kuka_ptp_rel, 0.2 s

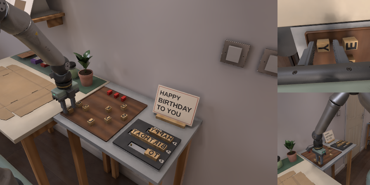R joints -39 37 -14 110 14 34 106, 471 228 27, 0 0 -100, 100 1 0, 38. Torso joints 496. Base. Camera 15 -483 645, 68 48 -56, 58 -81 2

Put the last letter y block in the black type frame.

PTP_REL {A1 -0.01, A2 0.04, A3 -0.01, A4 -0.06, A5 -0.03, A6 0.08, A7 -0.01}
GRIP(0.0)
